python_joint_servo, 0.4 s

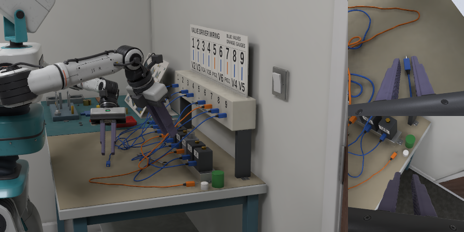R joints 132 77 -121 103 103 -68 -5, 512 -372 220, 44 25 -86, 49 -87 0, 23. L joints 62 45 -77 118 90 -57 -33, 354 7 51, -8 -64 -77, -99 13 0, 23. Torso joints 376. Base. Camera 264 -1794 626, 18 95 -24, 98 -19 -2
right.servo_j([2.299, 1.350, -2.109, 1.805, 1.801, -1.183, -0.091])
right.gripper.move(0.023)
left.servo_j([1.075, 0.790, -1.346, 2.061, 1.565, -1.000, -0.578])
left.gripper.move(0.023)
torso.move(0.376)
base.move(0.000, 0.000, 0.000)

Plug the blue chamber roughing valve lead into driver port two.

right.servo_j([2.300, 1.350, -2.109, 1.806, 1.800, -1.183, -0.090])
left.servo_j([1.033, 0.762, -1.373, 2.028, 1.514, -0.966, -0.591])
